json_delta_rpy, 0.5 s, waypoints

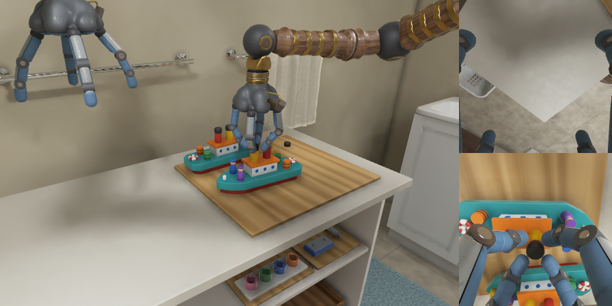R 575 -7 142, 1 0 -100, 75 66 1, 33, tips 0 -27 179, 26 -1 178, 0 26 178, -26 -1 178. L 639 415 347, 0 0 -100, 0 -100 0, 195, tips 0 110 179, 110 0 179, 0 -110 179, -110 0 179. Camera -105 504 501, 77 -48 -42, -53 -85 0

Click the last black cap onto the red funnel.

{"right": {"position": {"x": 1.2, "y": -3.0, "z": 19.0}, "grip": 0.20, "thumb": {"thumb_x": 0.0, "thumb_y": -2.4, "thumb_z": 0.0}, "index": {"index_x": 4.2, "index_y": 1.0, "index_z": 0.8}, "middle": {"middle_x": 0.0, "middle_y": 4.3, "middle_z": 0.2}, "ring": {"ring_x": -4.2, "ring_y": 1.0, "ring_z": 0.8}}, "left": {"position": {"x": -0.2, "y": 0.2, "z": 0.0}}}
